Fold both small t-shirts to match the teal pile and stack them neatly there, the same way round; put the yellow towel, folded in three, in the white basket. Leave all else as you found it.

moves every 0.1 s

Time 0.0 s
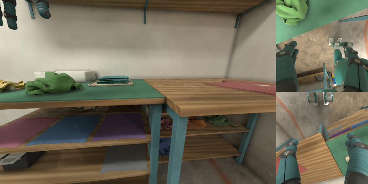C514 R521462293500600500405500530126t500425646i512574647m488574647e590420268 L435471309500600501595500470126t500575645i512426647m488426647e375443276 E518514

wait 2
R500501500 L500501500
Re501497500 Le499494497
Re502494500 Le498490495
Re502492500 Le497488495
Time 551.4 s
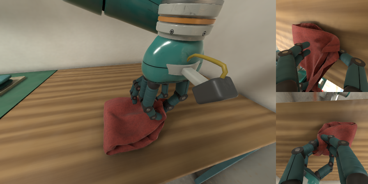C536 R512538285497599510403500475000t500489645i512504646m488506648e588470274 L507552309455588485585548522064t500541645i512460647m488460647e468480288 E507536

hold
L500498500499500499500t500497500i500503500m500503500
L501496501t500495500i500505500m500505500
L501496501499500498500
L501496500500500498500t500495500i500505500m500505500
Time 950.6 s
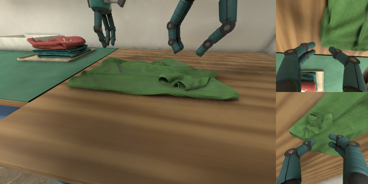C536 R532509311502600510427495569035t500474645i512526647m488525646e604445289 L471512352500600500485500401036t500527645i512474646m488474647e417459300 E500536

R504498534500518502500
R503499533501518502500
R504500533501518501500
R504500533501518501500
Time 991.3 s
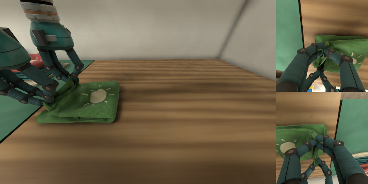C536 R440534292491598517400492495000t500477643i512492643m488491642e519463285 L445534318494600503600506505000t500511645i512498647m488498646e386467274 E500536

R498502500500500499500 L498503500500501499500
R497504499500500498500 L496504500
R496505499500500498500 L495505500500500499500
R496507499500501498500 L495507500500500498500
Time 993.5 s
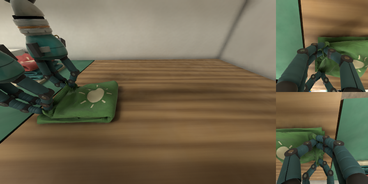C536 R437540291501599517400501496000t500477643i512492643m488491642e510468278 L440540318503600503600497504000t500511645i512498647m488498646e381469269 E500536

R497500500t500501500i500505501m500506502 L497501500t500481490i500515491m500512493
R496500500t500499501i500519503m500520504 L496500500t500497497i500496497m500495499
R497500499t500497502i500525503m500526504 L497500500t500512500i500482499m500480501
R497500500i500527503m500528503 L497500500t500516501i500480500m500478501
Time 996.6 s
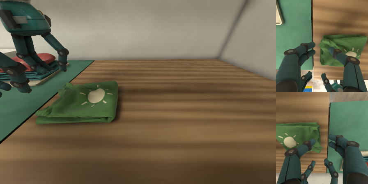C536 R432525290501599517400502496034t500474646i512525646m488525646e505459275 L435525319503600503600497504035t500526645i512475646m488475646e378462266 E500536

L500500500
hold
R500501500 L500501500
R500502500 L500502500e501496499
R500503500e499497494 L500503500e502493498
Re498493489 L500501500e504490497
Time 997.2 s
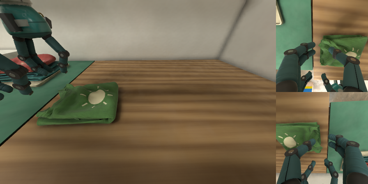C536 R432527290501599517400502496034t500474646i512525646m488525646e505460274 L435527319503600504600497504035t500526645i512475646m488475646e379462265 E500536

R500502499e497493485 Le506491496
R500500500e497492481 Le507490494
R500501500e496494481 L500501499e508491494
R500500500e497496484 L500500500e506493495
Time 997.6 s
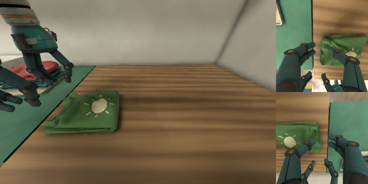C536 R432537290501598517400502496034t500474646i512525646m488525646e503466266 L435536318503600504600497504035t500526645i512475646m488475646e382467262 E500536

Re498498490 L500500500e504497496
L500501500e501499498
hold
hold
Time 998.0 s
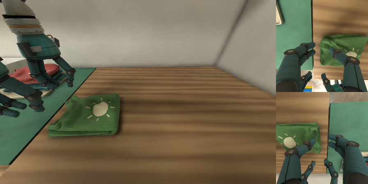C536 R432540289501599516400502496034t500474646i512525646m488525646e503469263 L435540318503600503600497504035t500526645i512475646m488475646e383469262 E500536

hold
hold
R500499501 L500499501
R500499504 L500499504 B497500500
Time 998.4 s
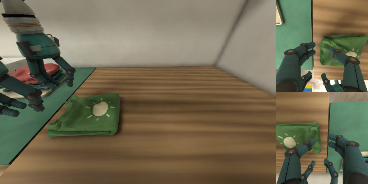C536 R432539289501599517400502496034t500474646i512525646m488525646e503468263 L435539318503600503600497504035t500526645i512475646m488475646e383468262 E500536

R501499507 L501499507 B494500500
R501499509 L501499509 B491501501
R501499511501500500500 L501499511 B488501501
R500500513 L501499513 B486501501
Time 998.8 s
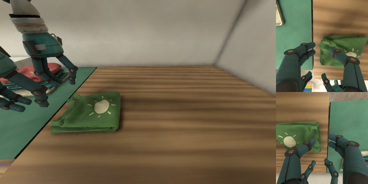C536 R432539293501599517400502496034t500474646i512525646m488525646e502469262 L435539322503600503600497504035t500526645i512475646m488475646e385469264 E500536

R501500513 L502499513 B486500500
R501500513 L501499513 B487500500
R501500513 L501500513 B488501501
R500500511 L501500511 B490501501
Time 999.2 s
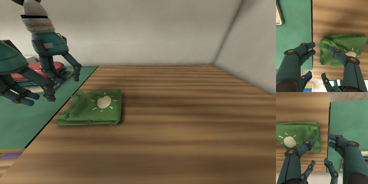C536 R433539299501599517400502496034t500474646i512525646m488525646e500471260 L435539328503600503600497504035t500526645i512475646m488475646e388470267 E500536

R500500507 L501500507 B493501500
R500500504 L501500504 B496500500
hold
R500500501
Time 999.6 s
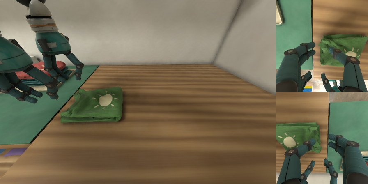C536 R433539301501598517400502496034t500474646i512525646m488525646e498471258 L436539330503600503600497504035t500526645i512475646m488475646e390470268 E500536

hold
hold
hold
hold
R501499501 L501499501
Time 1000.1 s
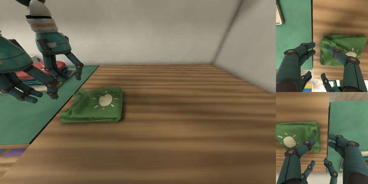C536 R433539301501598517400502496034t500474646i512525646m488525646e499471258 L436539330503600503600497504035t500526645i512475646m488475646e390470268 E500536

R502500502 L502499502 B498502500
R504500504 L505500504 B496505500
R506500505 L506500505 B494507500
R507500507 L507500507 B492508499
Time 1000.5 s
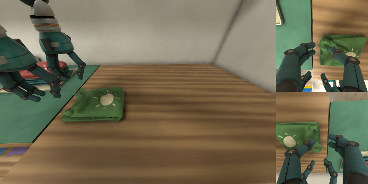C536 R434539303501598517400502496034t500474646i512525646m488525646e501471261 L438539331503600503600497504035t500526645i512475646m488475646e392471269 E500536

R509500509 L508500509 B491510499
R511500509 L511500509 B490511499
R510500509 L509499509 B490511500
R509500509 L509500509 B491510500
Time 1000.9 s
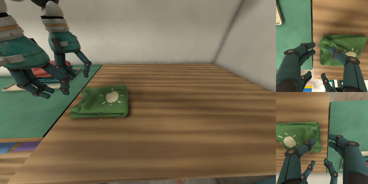C536 R439539306501598517400502496034t500474646i512525646m488525646e505471265 L442539335503600503600497504035t500526645i512475646m488475646e397471273 E500536

R509499508 L509500508 B492509499
R508500507 L508500507 B493508499
R506500505 L506500506 B494506500
R504500503 L504500503 B496504500
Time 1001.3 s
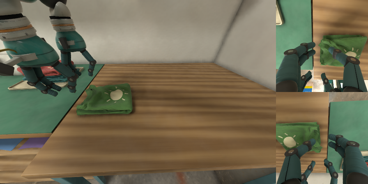C536 R442539309501598517400502496034t500474646i512525646m488525646e508470268 L445539338503600503600497504035t500526645i512475646m488475646e401472275 E500536

R502500502 L502500502
R502500502 L502500502 B500501500
R503500502 L503500503 B499502500
R505500503 L505500503 B498505499
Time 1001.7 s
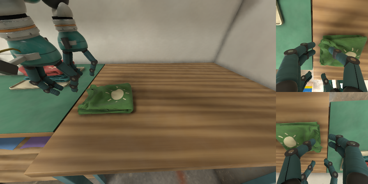C536 R443539310501598517400502496034t500474646i512525646m488525646e509470268 L446539339503600503600497504035t500526645i512475646m488475646e401472276 E500536

R506500503e507495506 L506499502 B496508499
R508500504500499500500 L508500504 B495510500
R510500504 L509500505500499500500 B495511500
R512500506 L512500506 B494512499
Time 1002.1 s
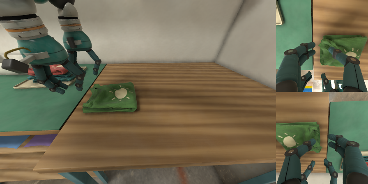C536 R446539312501598518400502495034t500474646i512525646m488525646e513468272 L450539341503600503600497504035t500526645i512475646m488475646e405472278 E500536

R513500507 L513500506 B494513499
R513500506 L512500506 B493514499
R513500506 L512499507 B493514499
R512500506 L513500506 B493514499
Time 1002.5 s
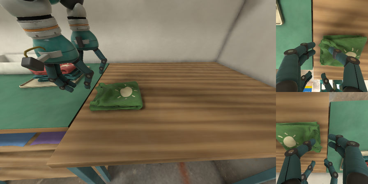C536 R452539315501598518400502495034t500474646i512525646m488525646e519468276 L455539344503600503600497505035t500526645i512475646m488475646e411473280 E500536

R512500505 L512500506 B494513499
R512500506 L511500506 B495512499
R511500505 L510500505 B495511499
R509500505 L509500504 B495510499
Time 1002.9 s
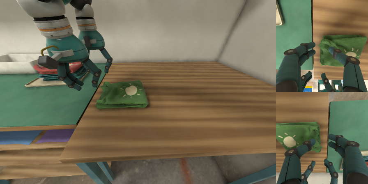C536 R457539317501598518400502495034t500474646i512525646m488525646e524467278 L460539346503600503600497505035t500526645i512475646m488475646e416473282 E500536

R507500503 L507500503 B496508499
R505500502 L505500502 B498505500
L503500502 B499503500
R503500501 L502500502500499500500
